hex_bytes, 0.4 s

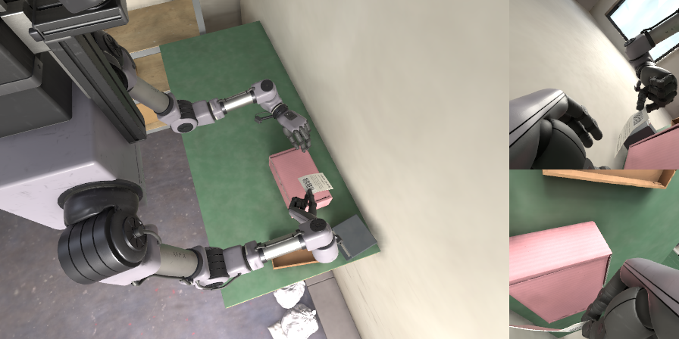R 154 900 351, 22 4 97, -66 74 12, 0, tips 14 40 124, 21 49 125, 5 45 64, -12 42 58, -28 40 53. L 140 879 524, 40 73 -55, -47 68 56, 32, tips 15 -23 125, 23 -70 125, 5 -70 126, -11 -40 66, -27 -38 60. Base. Camera 1057, -3 90 44, 100 3 0

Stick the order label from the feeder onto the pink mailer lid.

686975A42835874A9BFFF800800800800800800800800800800800800800800800800800800800800800AB0800800800800800800800800800800800800800800800800800800
